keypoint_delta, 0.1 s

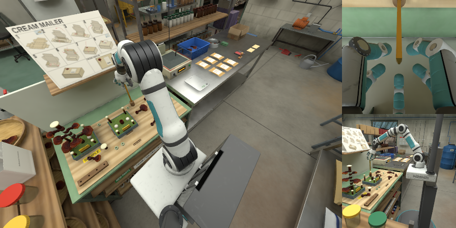R -361 577 706, -28 91 31, -93 -34 14, 48, tips 0 -32 146, 30 -10 146, 19 26 147, -19 26 147, -30 -10 146. Base. Camera 856, 0 81 58, 100 0 0

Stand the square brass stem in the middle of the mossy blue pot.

R500505499496499502504503500t500503500i498500500m498497500r502498500l503500500 B500500500
